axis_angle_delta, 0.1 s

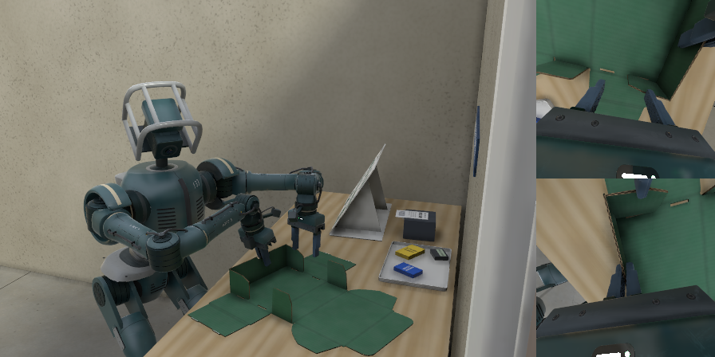R 362 128 53, 6 31 -95, 100 -1 6, 5. L 443 224 87, 0 -1 -100, -100 -1 0, 70. Base. Camera 1428 -951 768, -67 69 -28, 72 70 -1

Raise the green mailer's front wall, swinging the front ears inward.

right position: 0.0 0.0 -0.7; rotation: 0.95 -0.29 -0.08 0.1; gripper: 0.0
left position: -0.1 0.0 -0.4; rotation: 0.15 -0.95 0.29 0.3; gripper: 7.0
base: 0.0 0.0 0.0
